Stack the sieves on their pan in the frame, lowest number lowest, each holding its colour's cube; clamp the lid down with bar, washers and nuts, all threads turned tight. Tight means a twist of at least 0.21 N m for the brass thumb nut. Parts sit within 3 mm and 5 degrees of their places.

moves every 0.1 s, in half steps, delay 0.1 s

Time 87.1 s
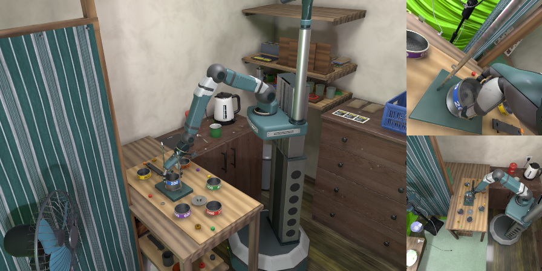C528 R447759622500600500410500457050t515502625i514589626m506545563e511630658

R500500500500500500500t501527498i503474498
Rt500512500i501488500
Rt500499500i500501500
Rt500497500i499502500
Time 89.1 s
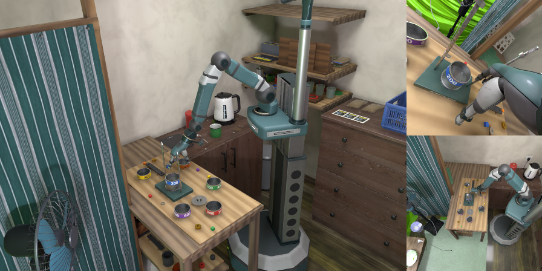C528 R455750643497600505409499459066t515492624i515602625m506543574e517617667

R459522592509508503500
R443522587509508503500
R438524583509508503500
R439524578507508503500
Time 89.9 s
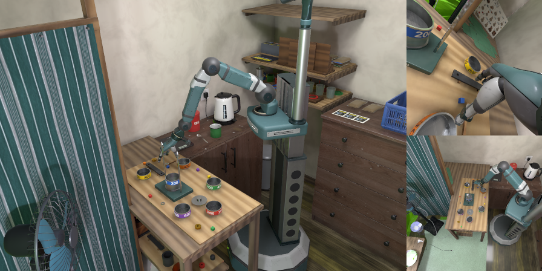C528 R437759673496599515405500469066t515492624i515602625m506543574e505628682

R496508508
hold
hold
Rt500502500i500498501
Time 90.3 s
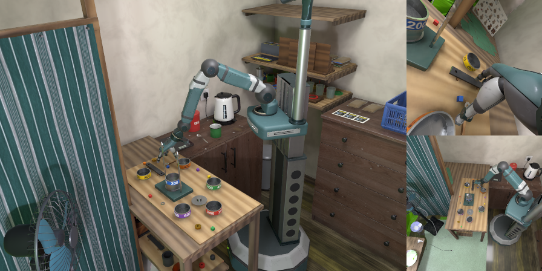C528 R435762675495599515404500471066t515492624i515602625m506543574e504631683

R500502500501498502500t500512500i500485501
R500504500503496501500t500512500i500486500
R502506499503496501500t500511500
R502506499503496501500t500511500i500492500
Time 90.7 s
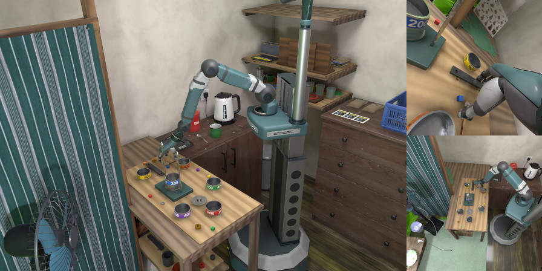C528 R435762676495599516405500469048t515503625i515588626m506543574e503631683

R503506501504494502500t500512500i500487500
R501512502506494501500t500512500i500487500
R501522504506494501500t500510500i500489500
R497534507t500508500i500495500
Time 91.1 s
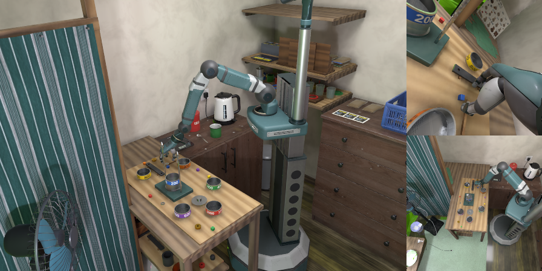C528 R435765676493598519406500465029t515515625i515575625m506543574e503632683

R496542508t500500499i500496500
R497536507t501510498i502486497m500500498
R499524506t500503499i500495499m500500501
R499510503t501513498i501489497m500500498
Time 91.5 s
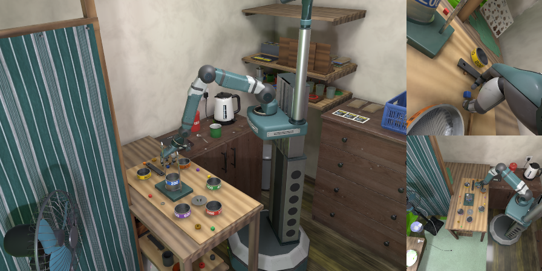C528 R435772677493598520407501464016t516523624i516565624m506543573e500639683

Rt500498501i499508501m500500501
Rt499497501m500500501
hold
R500500500
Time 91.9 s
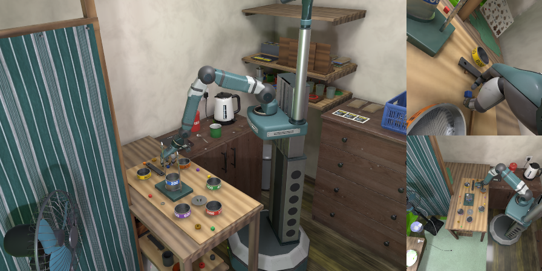C528 R435773677493598520406500465017t515524624i516570625m506543574e499640683

R500502500t500499500
R500504500
R500506500
R500506500
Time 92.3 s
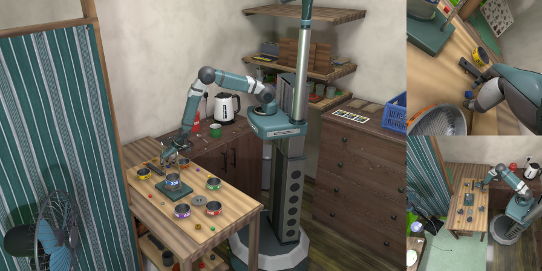C528 R435773677493598520406500465019t515523624i515571625m506543574e499640683

R500506500
R500506500
R500506500
R500506500
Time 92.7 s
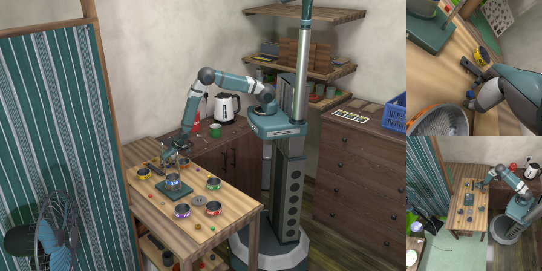C528 R435775677493598520406500465019t515523624i515571625m506543574e499641683

R501508502t500501500
R500500500t500506499i500495499m500500499
R500500500500500500500t501512498i501490498m500500497
Rt501514497i501487497
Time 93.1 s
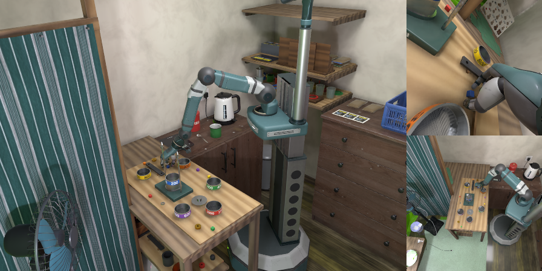C528 R435775677493598520406500465015t515526624i515569624m506543574e499641683

Ri501490498m500500497
Rm500500497
Rt501506499i501494499m500500497
Rt500504500i500496500m500500497
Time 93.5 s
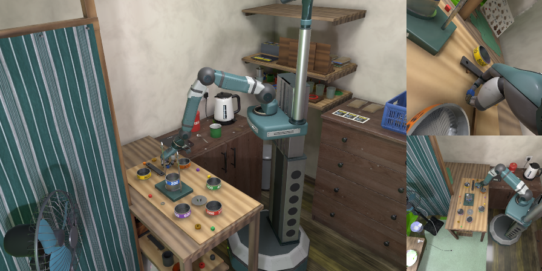C528 R435775677493598520406500465003t516534622i516561623m507543570e499641683

R499496503t499496502i499504502m500500497
R499494503t499493502i499507502
Rm500501501
Rt500494501m500500506
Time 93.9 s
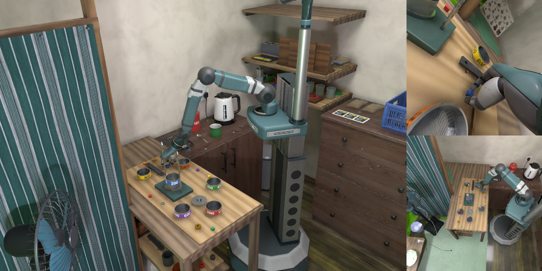C528 R435774678492598520406500465009t515530624i515566625m507543566e499641684

Rt500493500i500505500
Rm500500505
hold
Rm500500502
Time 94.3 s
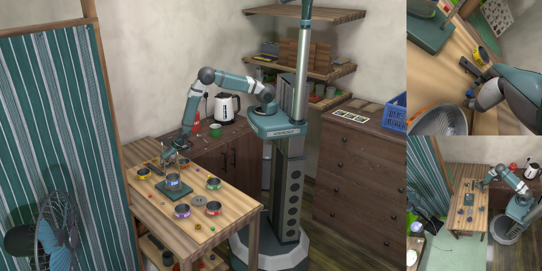C528 R435774678492598520406500465019t515523624i515571625m507543573e499641684

Rt500506500i500495500
Rt500505500i500495500
Rt500505500i500495500
Rt500504500i500495500
Rt500504500i500495500
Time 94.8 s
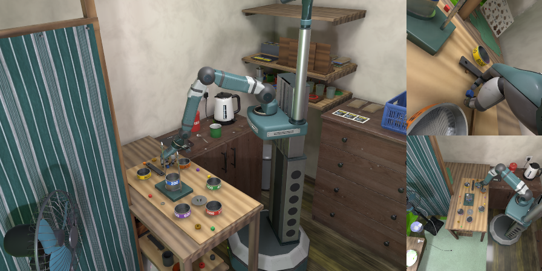C528 R435774678492598520406500465013t515527624i515567625m507543574e499641684

Rt500504500i500495500
Rt500504500i500495500
Rt500504500i500495500
Rt500504500i501495500
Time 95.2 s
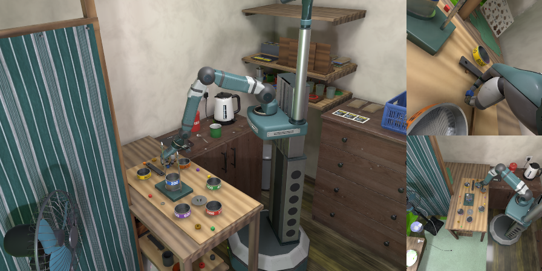C528 R435774678492598520406500465005t515532624i516561626m507543574e499641684

Rt500503499i501496499
Rt501508497i502491496m500500498
Rt501514495i502486494m500500497
Rt501515495i502486495m500500497
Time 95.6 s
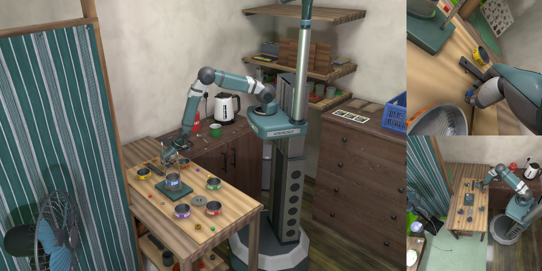C528 R435774678492598520406500465003t515533624i516559626m507543574e499641684

R500496500i502486495m500500497
R500490500m500500497
R502472499m500500497
R506454491500498500500m500500497
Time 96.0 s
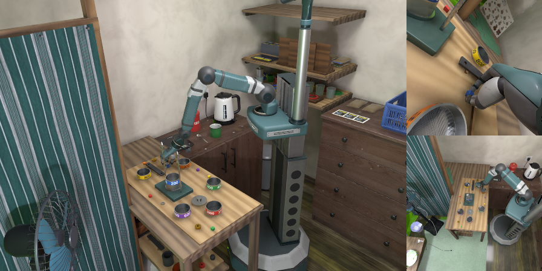C528 R435773678492598520406500465002t515534624i516558625m507543570e499640684

R519442468500494500500
R534442443499490498500m500500497
R543448425498488497500
R545458418498488494500t502515495m500500497
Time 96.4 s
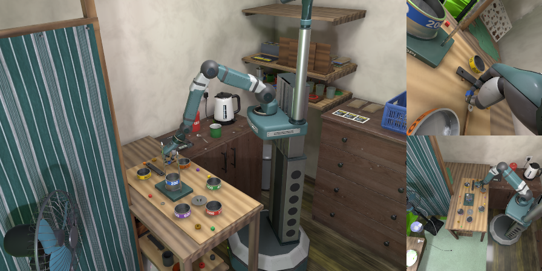C528 R437764673492598520408500462002t515534624i516558625m507544567e504630681

R544466416497486492500
R542470413497486492500
R538470406495486493500m500501498
R529472405497486495500
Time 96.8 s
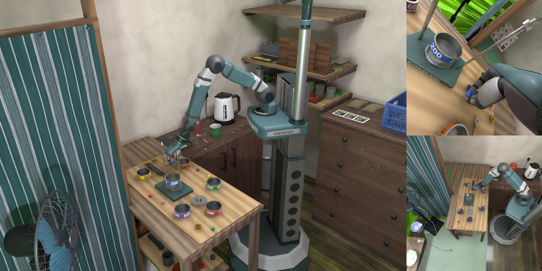C528 R447755654494598517412503452002t515534624i516558625m507544564e511622672

R515472402497488495500
R503476401497488492500
R490484407498490494500
R485494421499492496500
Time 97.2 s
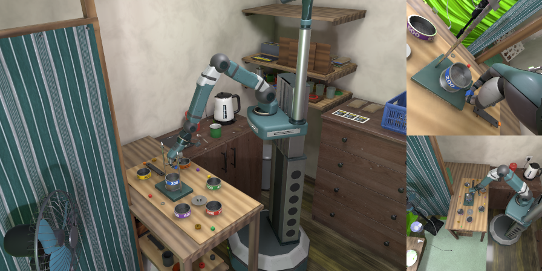C528 R451750637496599515417505445002t515534624i516558625m507545563e516620664

R487508446
R492514471499498498500
R498512489500498500500
R499502496
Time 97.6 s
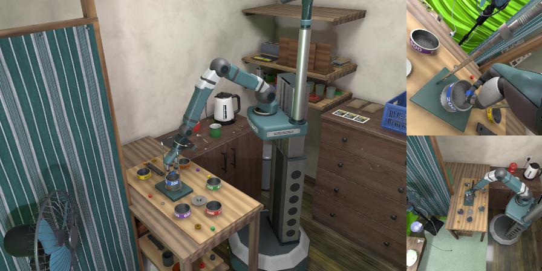C528 R448750623499599514420507441002t515534624i516558625m507545563e515624659

R502500499498500501500
hold
hold
R497512499
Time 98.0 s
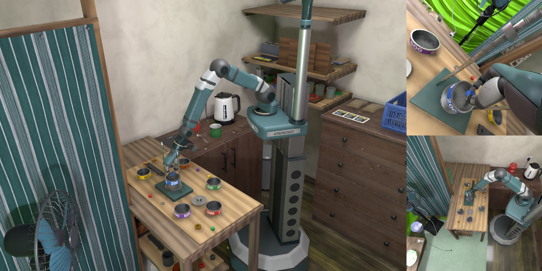C528 R448750622498599514420507440002t515534624i516558625m507545563e515624658

R497526499
R498536501
R500534500
R501528502
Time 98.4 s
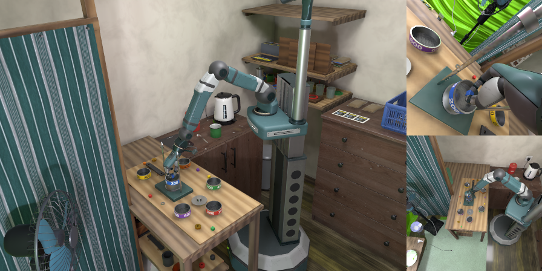C528 R447754622498599514420507440002t515534624i516558625m507545563e513627658

R500518500
hold
R500502500
hold
